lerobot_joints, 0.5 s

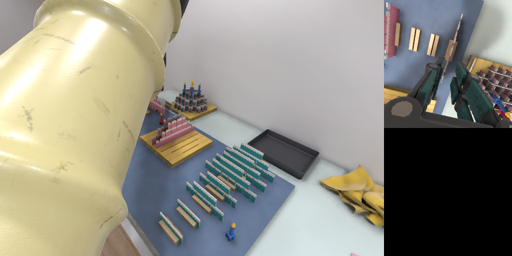R joints 116 -7 30 44 -24 -76 -32, 978 49 933, -1 0 -100, 85 -53 -1, 22. Torso joints 505. Camera 232 -288 1229, 83 18 -53, 25 -97 6
{"j1.pos": 116.0, "j2.pos": -6.5, "j3.pos": 29.6, "j4.pos": 43.8, "j5.pos": -24.0, "j6.pos": -76.2, "j7.pos": -32.4, "grip.pos": 20, "t1.pos": 505.0}

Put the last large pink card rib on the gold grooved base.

{"j1.pos": 114.9, "j2.pos": -6.5, "j3.pos": 29.1, "j4.pos": 45.1, "j5.pos": -24.2, "j6.pos": -73.9, "j7.pos": -32.1, "grip.pos": 20, "t1.pos": 505.0}
